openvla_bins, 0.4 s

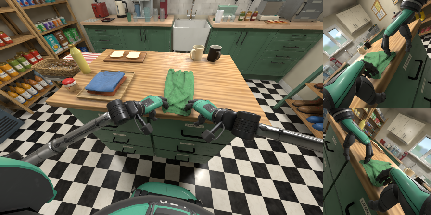R 137 40 493, -15 39 91, -44 -85 29, 58, tips 15 10 125, 21 84 125, 4 84 125, -13 84 122, -27 86 109. L -4 25 511, 26 42 87, -64 75 -17, 58, tips 15 -10 124, 21 -83 126, 4 -84 125, -13 -84 122, -28 -85 109. Base. Head 9 43. Camera 1307, -2 -65 -76

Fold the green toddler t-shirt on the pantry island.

127 134 123 128 128 128 154 128 128 128 129 127 129 128 128 128 128 128 128 128 128 128 127 134 123 128 128 128 153 128 128 128 128 128 128 127 128 129 128 128 128 128 128 128 128 128 128 128 128
